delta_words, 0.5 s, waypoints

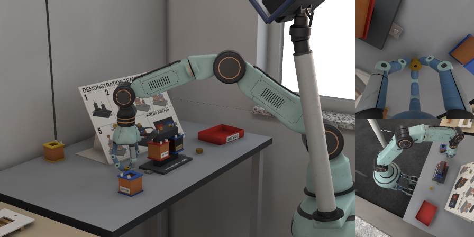R -171 681 1785, 1 100 0, -52 0 -85, 22, tips 0 -18 146, 18 10 147, -15 9 146. Base. Camera 717, 0 28 96, 100 1 0

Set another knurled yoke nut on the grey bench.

R down 18 cw 3 tipleft 1 close 14t500504498i490495495m507498497 B499500500
